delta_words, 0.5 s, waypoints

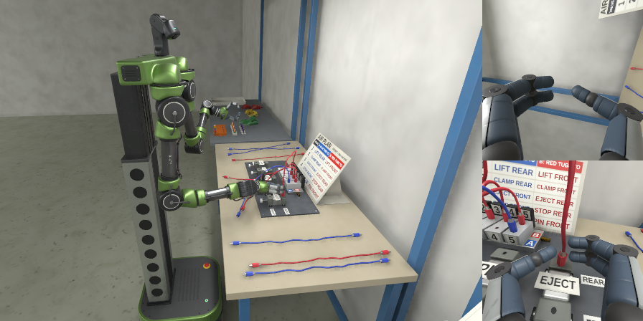R 213 705 1245, 96 19 20, 24 -22 -95, 15, tips 0 -17 129, 12 16 131, -12 15 130. L -7 443 1867, 97 -22 -6, 22 97 5, 24, tips 0 21 129, 12 -20 130, -12 -20 130. Base. Camera 804, 0 40 91, 100 0 0

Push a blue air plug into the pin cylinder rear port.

R left 83 up 35 near 17 tipnear 6 ccw 9 tipleft 13 open 8t500495500i500504500m500504500 L right 1 close 1t500500500i500500500m500500500 B500500500
